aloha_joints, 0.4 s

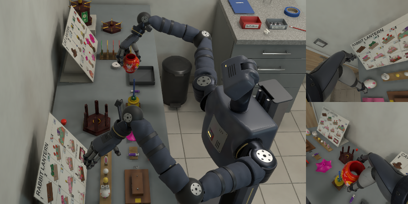R joints 74 117 -62 89 130 -78 -20, 308 -585 275, -2 36 -93, 100 4 0, 81, tips 15 -4 125, 24 92 126, 6 91 125, -10 43 56, -22 42 51. L joints 99 13 -65 79 59 -101 57, 610 20 342, 0 0 -100, -100 0 0, 96, tips 15 12 123, 21 -106 124, 4 -106 125, -13 -107 122, -28 -104 102. Torso joints 630. Base. Camera 804 872 1429, -30 -67 -68, -93 35 6
[1.725, 0.229, -1.129, 1.386, 1.032, -1.763, 0.996, 1.00, 0.015, 0.012, 0.123, 0.021, -0.106, 0.124, 0.004, -0.106, 0.125, -0.013, -0.107, 0.122, -0.028, -0.104, 0.102, 1.291, 2.043, -1.082, 1.557, 2.271, -1.356, -0.350, 0.85, 0.015, -0.004, 0.125, 0.024, 0.092, 0.126, 0.006, 0.091, 0.125, -0.010, 0.043, 0.056, -0.022, 0.042, 0.051, 0.630, 0.000, 0.000, 0.000]

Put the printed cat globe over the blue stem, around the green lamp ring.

[1.725, 0.231, -1.129, 1.387, 1.033, -1.764, 0.996, 1.00, 0.015, 0.012, 0.123, 0.021, -0.106, 0.124, 0.004, -0.106, 0.125, -0.013, -0.107, 0.122, -0.028, -0.104, 0.102, 1.294, 2.067, -1.085, 1.630, 2.283, -1.332, -0.300, 0.69, 0.015, 0.014, 0.128, 0.023, 0.087, 0.127, 0.006, 0.079, 0.124, -0.010, 0.043, 0.056, -0.022, 0.042, 0.051, 0.630, 0.000, 0.000, 0.000]
